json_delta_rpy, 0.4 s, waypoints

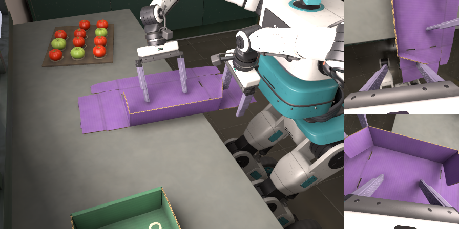R 488 -51 19, -7 43 -90, 99 16 0, 128. L 294 60 39, -4 -28 -96, 10 -96 27, 103. Base. Camera 689 837 673, -19 -75 -63, -97 24 0

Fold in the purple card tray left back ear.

{"right": {"position": {"x": -0.1, "y": -3.8, "z": -15.6}, "rotation": {"roll": -1.2, "pitch": -0.1, "yaw": -0.8}}, "left": {"position": {"x": 53.5, "y": 1.6, "z": 0.1}, "rotation": {"roll": 0.0, "pitch": 0.0, "yaw": 0.1}, "grip": 0.65}, "base": {"forward": 0.0, "left": 0.1, "turn_left": 0.0}}
